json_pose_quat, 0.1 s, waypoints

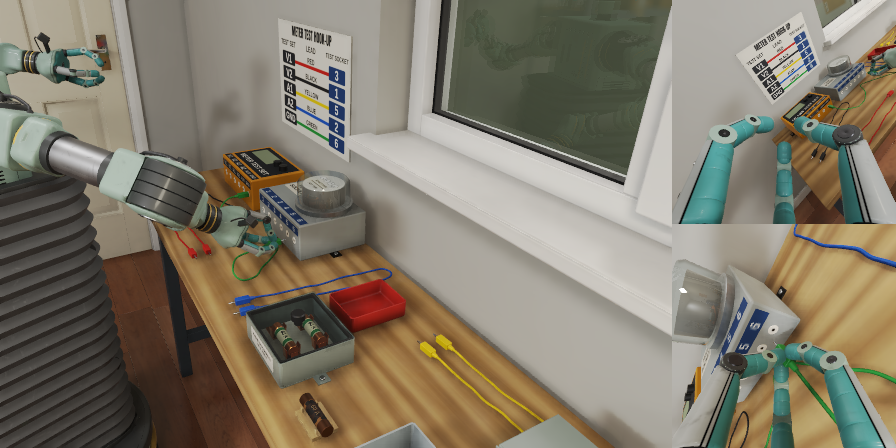R 462 -421 813, 79 -26 -55, -52 17 -83, 4, tips 0 -6 143, 11 3 145, -12 3 145. L 442 233 1106, 67 -73 -15, -74 -67 0, 28, tips 0 22 147, 19 -11 146, -19 -11 146. Base. Camera -245 -1243 1397, 67 59 -45, 66 -75 0
{"right": {"position": [0.462, -0.421, 0.813], "rotation": [0.279, -0.519, 0.711, -0.383], "gripper": 0.004, "thumb": [0.000, -0.006, 0.143], "index": [0.011, 0.003, 0.145], "middle": [-0.012, 0.003, 0.145]}, "left": {"position": [0.442, 0.233, 1.106], "rotation": [0.264, 0.692, -0.305, 0.598], "gripper": 0.028, "thumb": [0.000, 0.022, 0.147], "index": [0.019, -0.011, 0.146], "middle": [-0.019, -0.011, 0.146]}, "base": [0.000, 0.000, 0.000]}

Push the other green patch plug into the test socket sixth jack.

{"right": {"position": [0.465, -0.425, 0.810], "rotation": [0.275, -0.507, 0.719, -0.387], "gripper": 0.000, "thumb": [0.000, 0.002, 0.138], "index": [-0.011, -0.004, 0.132], "middle": [0.012, -0.004, 0.131]}, "left": {"rotation": [0.264, 0.692, -0.306, 0.598], "gripper": 0.027, "index": [0.020, -0.011, 0.147], "middle": [-0.019, -0.011, 0.147]}, "base": [0.001, 0.000, 0.001]}
